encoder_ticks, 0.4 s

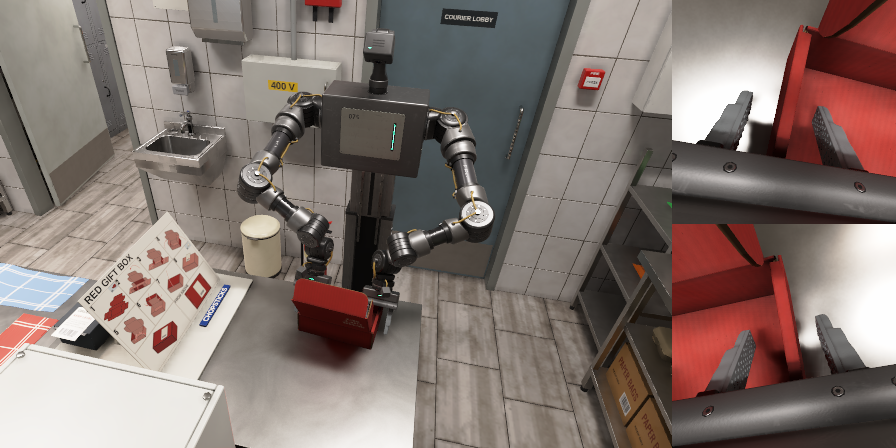R joints 73 13 -112 89 -57 -48 -14, 575 -104 921, 54 -4 -84, -7 -100 0, 60. L joints 65 20 -97 88 -52 -49 -41, 589 117 917, 52 -3 -85, -7 -100 -1, 60. Torso joints 907. Base. Camera 1516 159 1930, -81 -16 -57, -21 98 4
2883,2191,779,3064,1402,1499,1888,60,2791,2278,943,3051,1462,1489,1581,60,907,0,0,2048

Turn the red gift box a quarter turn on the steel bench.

2882,2188,779,3060,1404,1501,1885,60,2791,2279,938,3060,1477,1473,1577,60,908,0,0,2048
